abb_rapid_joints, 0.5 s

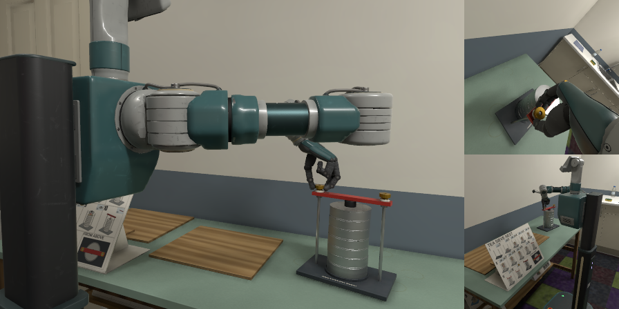R joints 93 56 -89 109 60 -110 116, 528 -288 246, 0 2 -100, 35 -94 -2, 21, tips 13 26 125, 23 62 125, 6 62 125, -10 41 56, -22 42 51. Torso joints 720. Base. Camera -368 -553 416, 84 53 -10, 53 -85 2
MoveAbsJ [92.7,56.4,-89.5,108.5,60.0,-109.6,115.6], vmax, fine, tool0;
g_MoveTo 21.2;
Set_thumb [12.9,25.9,124.6];
Set_index [23.4,61.9,125.4];
Set_middle [6.2,62.3,124.8];
Set_ring [-10.1,41.3,56.5];
Set_little [-21.7,41.6,51.4];
Set_torso [719.5];
Set_base [0.0,0.0,0.0];

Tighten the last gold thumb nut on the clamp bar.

MoveAbsJ [92.6,56.2,-89.4,108.3,59.9,-109.8,115.6], vmax, fine, tool0;
g_MoveTo 35.3;
Set_thumb [14.4,19.8,124.1];
Set_index [23.3,70.7,125.3];
Set_middle [6.2,70.3,124.8];
Set_ring [-10.0,40.5,60.5];
Set_little [-21.7,41.1,54.0];
Set_base [0.1,0.0,0.0];
